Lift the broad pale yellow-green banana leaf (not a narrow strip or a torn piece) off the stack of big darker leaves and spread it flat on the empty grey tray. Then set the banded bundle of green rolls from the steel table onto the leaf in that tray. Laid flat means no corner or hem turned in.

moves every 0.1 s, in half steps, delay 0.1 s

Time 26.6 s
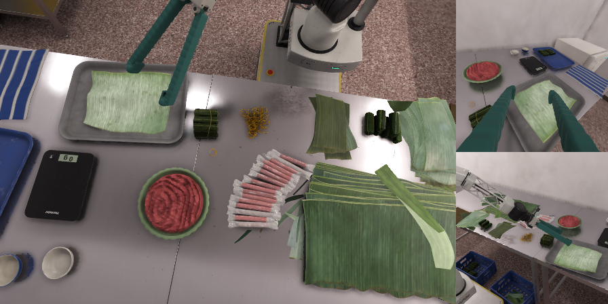C572 R442666353444566451430493571128e588519460

R591500492504460494500
R584500491506462493500
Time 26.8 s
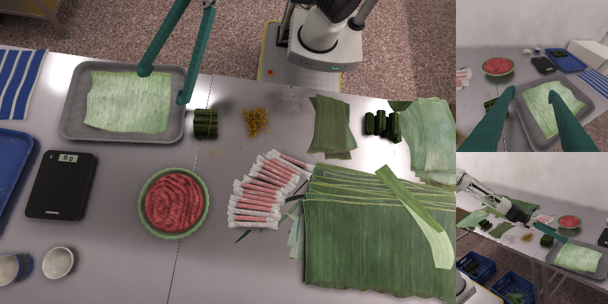C572 R453667352452568444420493559127e591518464

R580498490508462493500
R578496491512462491500
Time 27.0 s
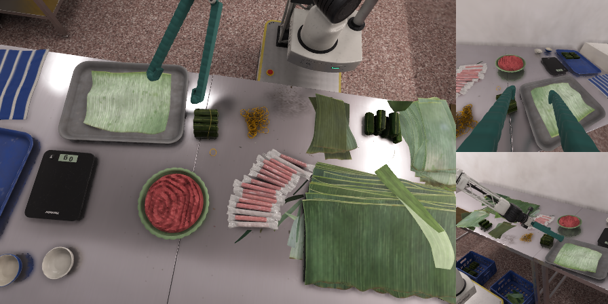C572 R462667351461569439412493548127e593517466

R576498490512462491497
R572500487512462493500
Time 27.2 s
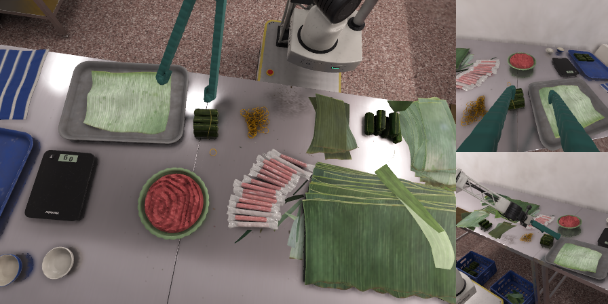C572 R473666350474574438405493532127e594517467

R564508484514464492500
R548526475515468490500
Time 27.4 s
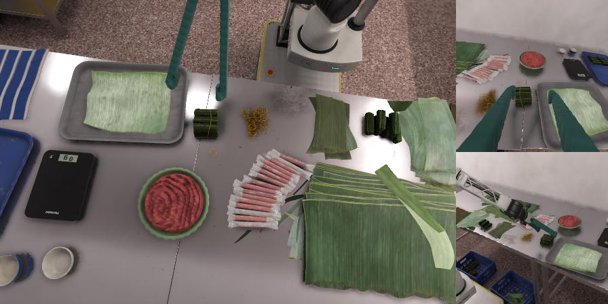C572 R481667349483577438402494519125e594517467

R531542464513472489500
R512544465509480490500
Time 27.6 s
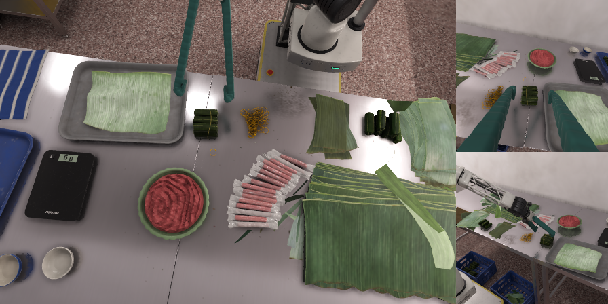C572 R486670346492581442400496508125e591518464

R503534475506488493500
R501518485
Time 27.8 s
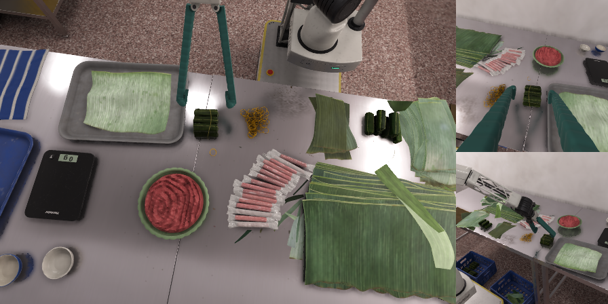C572 R487675343499583444400499502124e584520459

hold
R500498500
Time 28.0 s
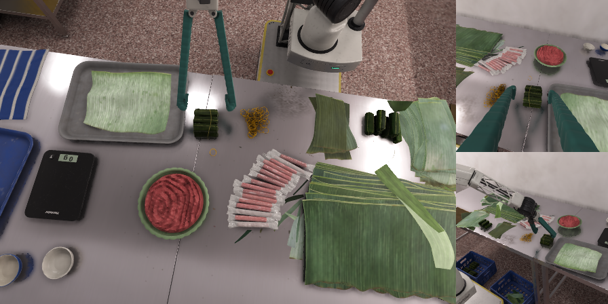C572 R487676341500584445400500500124e581521457

hold
R499502498500500500473
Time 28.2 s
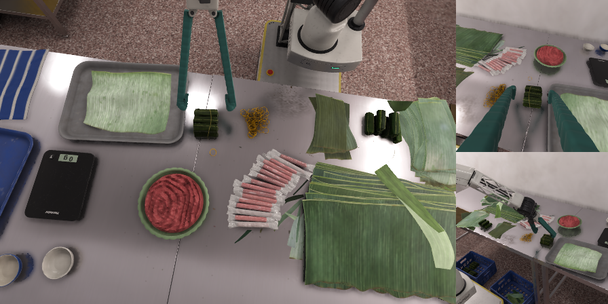C572 R487676341500583445400500500124e581521457

R498512490
R495524481
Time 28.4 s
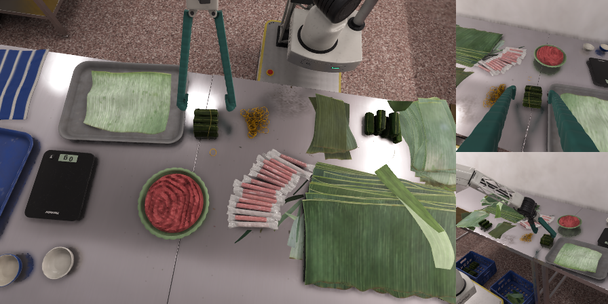C572 R487676341500583445400500500125e581521457

R494534472498502501500
R493538471498502501500
